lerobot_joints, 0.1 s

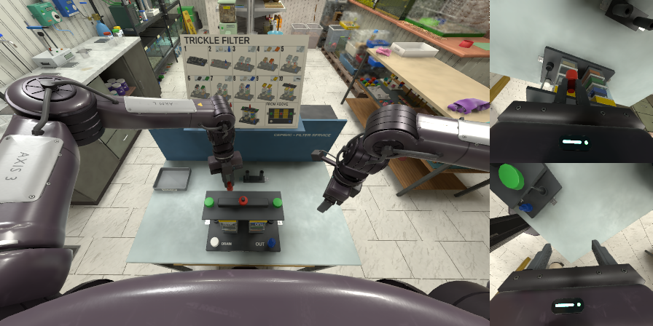R joints 122 66 -125 131 -78 6 98, 362 -262 244, 0 0 -100, 81 -58 0, 80. L joints 100 18 -115 87 -71 27 -7, 450 59 187, -28 -7 -96, 25 -97 0, 14. Torso joints 870. Base. Head 0 52. Camera 132 -2 723, 61 0 -79, 0 -100 0
{"right_j1.pos": 122.2, "right_j2.pos": 65.6, "right_j3.pos": -124.6, "right_j4.pos": 130.9, "right_j5.pos": -77.8, "right_j6.pos": 6.3, "right_j7.pos": 97.7, "right_grip.pos": 72, "left_j1.pos": 99.7, "left_j2.pos": 18.1, "left_j3.pos": -114.8, "left_j4.pos": 86.7, "left_j5.pos": -70.9, "left_j6.pos": 26.9, "left_j7.pos": -7.4, "left_grip.pos": 13, "t1.pos": 869.6, "forward.pos": 0.0, "left.pos": 0.0, "turn_left.pos": 0.0, "pan.pos": 0.0, "tilt.pos": 52.1}

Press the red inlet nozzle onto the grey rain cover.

{"right_j1.pos": 122.1, "right_j2.pos": 65.5, "right_j3.pos": -124.6, "right_j4.pos": 131.0, "right_j5.pos": -77.7, "right_j6.pos": 6.1, "right_j7.pos": 97.8, "right_grip.pos": 72, "left_j1.pos": 105.8, "left_j2.pos": 19.7, "left_j3.pos": -113.2, "left_j4.pos": 92.9, "left_j5.pos": -70.4, "left_j6.pos": 30.5, "left_j7.pos": 3.6, "left_grip.pos": 0, "t1.pos": 870.8, "forward.pos": -0.1, "left.pos": 0.1, "turn_left.pos": 0.0, "pan.pos": -0.1, "tilt.pos": 52.1}
